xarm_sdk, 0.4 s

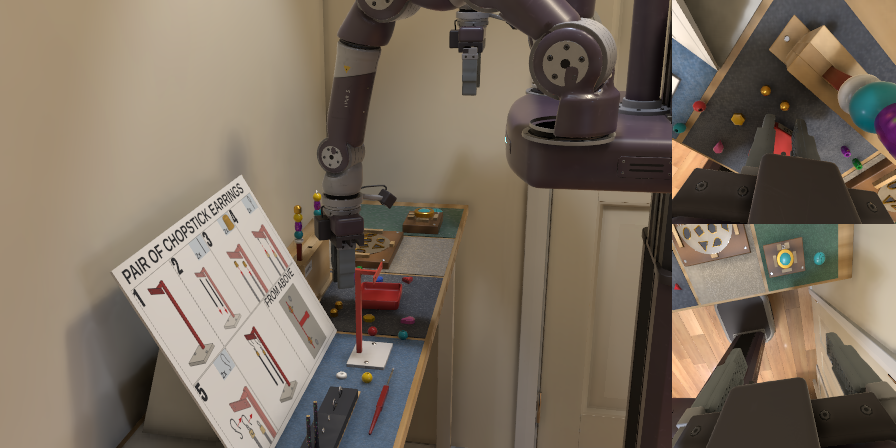R 238 -338 1127, 0 0 -100, 0 -100 0, 94. L 418 107 859, 1 0 -100, 49 -87 0, 22. Base. Camera 117 1372 1389, 23 -92 -31, -97 -23 -2
right.set_servo_cartesian([238.4, -337.6, 1127.5, 179.7, 0.2, 0.0])
right.set_gripper_position(850)
left.set_servo_cartesian([417.7, 107.1, 859.4, 179.9, -0.3, 29.4])
left.set_gripper_position(202)
base.move(0.0, 0.0, 0.0)

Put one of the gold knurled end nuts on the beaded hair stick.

right.set_servo_cartesian([238.7, -337.6, 1127.4, 179.7, 0.2, 0.0])
left.set_servo_cartesian([417.4, 107.6, 824.7, 180.0, -0.3, 28.9])
base.move(0.2, 0.0, 0.0)
